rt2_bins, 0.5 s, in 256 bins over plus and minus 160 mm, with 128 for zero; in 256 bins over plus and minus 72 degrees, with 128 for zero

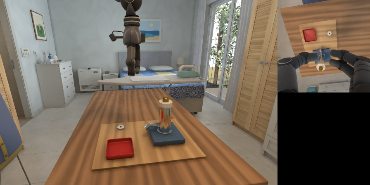R 705 113 1102, 0 0 -100, 11 99 0, 33, tips 0 -28 159, 15 27 160, -15 27 160. Base. Camera 699 -468 1197, 5 96 -28, 100 -5 -1

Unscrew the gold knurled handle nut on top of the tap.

0 161 124 116 128 128 107 200 128 128 128 128 128 128 128 128 128 128 128 128
